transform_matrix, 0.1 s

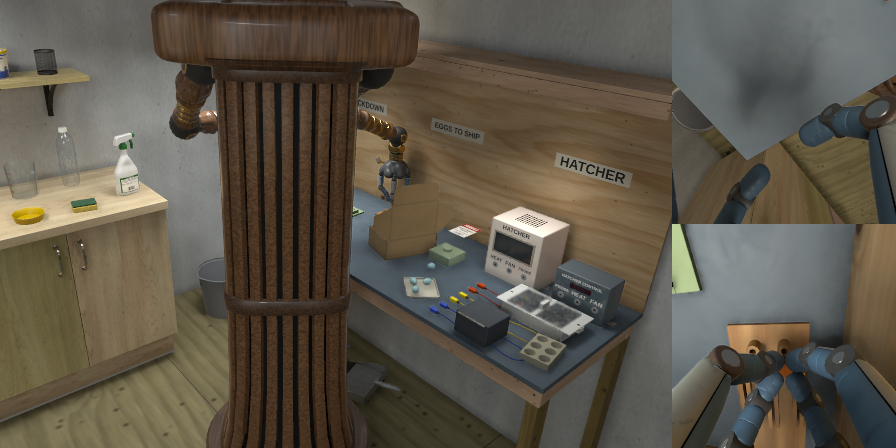R 719 -447 913, 0 0 -100, -18 -98 0, 10, tips 0 -14 178, 16 0 178, 0 16 178, -14 0 178. L 730 89 1019, 0 -1 -100, -67 -74 1, 46, tips 0 32 163, 144 0 159, 0 -33 163, -146 0 157. Base. Camera -1605 -21 1858, 91 -7 -42, -6 -100 3
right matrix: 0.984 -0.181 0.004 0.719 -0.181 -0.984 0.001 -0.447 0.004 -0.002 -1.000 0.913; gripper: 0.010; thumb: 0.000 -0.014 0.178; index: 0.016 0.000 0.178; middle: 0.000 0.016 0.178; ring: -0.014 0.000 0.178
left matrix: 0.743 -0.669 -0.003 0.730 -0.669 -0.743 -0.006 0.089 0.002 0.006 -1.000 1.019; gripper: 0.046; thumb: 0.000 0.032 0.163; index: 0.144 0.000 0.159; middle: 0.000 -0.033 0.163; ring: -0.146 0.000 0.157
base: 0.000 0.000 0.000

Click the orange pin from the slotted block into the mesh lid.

right matrix: 0.984 -0.180 0.002 0.699 -0.180 -0.984 0.001 -0.457 0.002 -0.001 -1.000 0.943; gripper: 0.000; thumb: 0.000 0.000 0.170; index: -0.005 0.000 0.165; middle: 0.000 -0.005 0.165; ring: 0.007 0.000 0.165
left matrix: 0.743 -0.669 -0.002 0.729 -0.669 -0.743 -0.007 0.089 0.003 0.007 -1.000 1.019; thumb: 0.000 0.033 0.163; index: 0.147 0.000 0.156; ring: -0.146 0.000 0.158
